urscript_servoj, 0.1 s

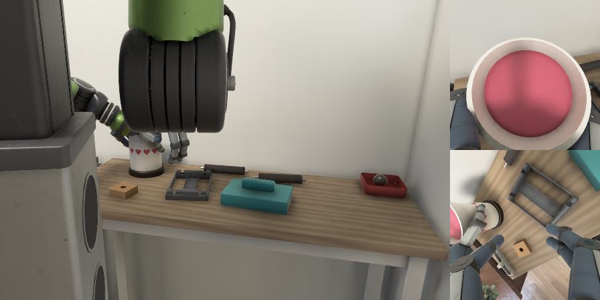R joints 7 -27 120 38 -44 128, 426 -206 123, 34 5 -94, -84 -44 -33, 69, tips 0 -44 145, 12 42 146, -12 43 147. L joints -26 19 59 61 -62 34, 597 -153 79, 55 -48 -69, -65 -76 0, 81, tips 0 50 145, 12 -46 147, -12 -50 146. Torso joints 799. Base. Camera -416 -183 369, 94 -19 -29, -19 -98 2
servoj([0.1308, -0.4628, 2.0876, 0.6624, -0.7638, 2.2267]) # right
rq_move(115) # right
set_thumb([0.000, -0.044, 0.145]) # right
set_index([0.012, 0.042, 0.146]) # right
set_middle([-0.012, 0.043, 0.147]) # right
servoj([-0.4513, 0.3400, 1.0211, 1.0562, -1.0773, 0.5998]) # left
rq_move(91) # left
set_thumb([0.000, 0.050, 0.145]) # left
set_index([0.012, -0.046, 0.147]) # left
set_middle([-0.012, -0.050, 0.146]) # left
set_torso([0.799])
set_base([0.000, 0.000, 0.0000])

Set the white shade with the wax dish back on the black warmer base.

servoj([0.1308, -0.4612, 2.0868, 0.6618, -0.7646, 2.2276]) # right
rq_move(114) # right
set_index([0.012, 0.043, 0.146]) # right
set_middle([-0.012, 0.042, 0.146]) # right
servoj([-0.4522, 0.3438, 1.0112, 1.0566, -1.0758, 0.5983]) # left
rq_move(117) # left
set_thumb([0.000, 0.051, 0.145]) # left
set_index([0.012, -0.047, 0.147]) # left
set_middle([-0.012, -0.051, 0.146]) # left
